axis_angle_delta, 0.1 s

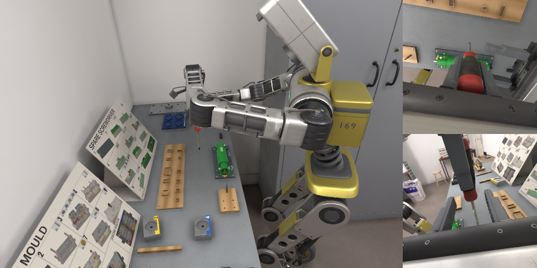R 475 -59 186, -24 97 -5, 97 24 0, 50. L 467 -28 215, 1 0 -100, 24 -97 0, 29. Base. Camera 128 903 758, 28 -81 -52, -96 -29 -7

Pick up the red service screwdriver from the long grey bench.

right position: 1.1 -3.5 0.2; rotation: -0.89 -0.45 -0.07 1.0
left position: 0.0 0.0 0.0; gripper: 2.2
base: 0.0 0.0 0.0
